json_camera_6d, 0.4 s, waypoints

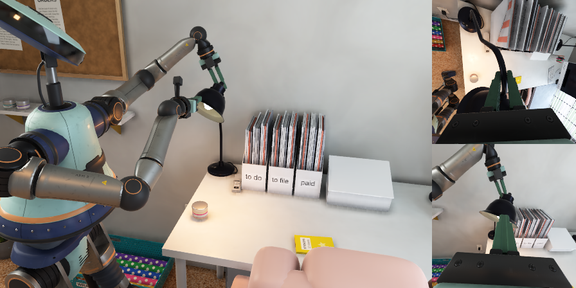R -63 -157 1320, 32 -27 91, 95 12 -30, 0. L 25 -234 1562, 42 85 32, 91 -38 -18, 13. Camera 892, 0 -92 -40
{"right": {"position": [-0.063, -0.157, 1.320], "rotation": [0.026, -0.957, -0.290, 0.946, 0.117, -0.303], "gripper": 0.000}, "left": {"position": [0.025, -0.234, 1.562], "rotation": [0.035, -0.361, 0.932, 0.909, -0.376, -0.179], "gripper": 0.013}}

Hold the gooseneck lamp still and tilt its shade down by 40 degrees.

{"right": {"position": [-0.061, -0.162, 1.329], "rotation": [0.026, -0.951, -0.307, 0.946, 0.122, -0.301], "gripper": 0.000}, "left": {"position": [0.024, -0.237, 1.560], "rotation": [0.037, -0.363, 0.931, 0.908, -0.376, -0.183], "gripper": 0.000}}
